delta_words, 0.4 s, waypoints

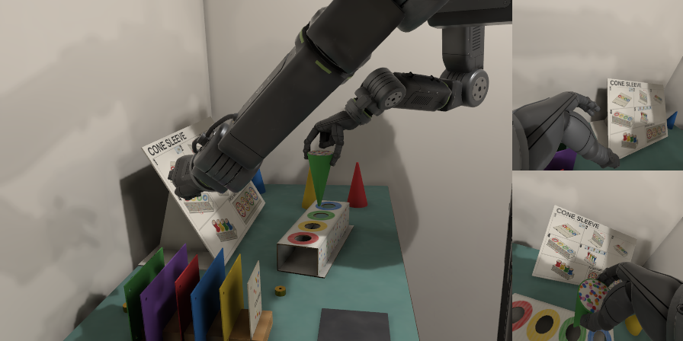R 133 239 979, -29 94 -19, -81 -13 58, 47, tips 13 9 105, 20 70 106, 5 68 105, -8 35 47, -18 35 43. L -91 207 726, 22 55 80, 95 8 -31, 72, tips 12 3 105, 20 -81 106, 5 -82 105, -8 -34 56, -18 -33 50. Base. Camera 440, -1 26 97, 100 5 0

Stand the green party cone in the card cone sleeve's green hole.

R right 1 down 17 tipaway 3 tipright 1 close 15t501513499i499495500m500494498r500499501l500500500 L left 6 near 11 tipnear 3 tipleft 2t500500499i500500500m500500501r500500499l500500499 B500500500
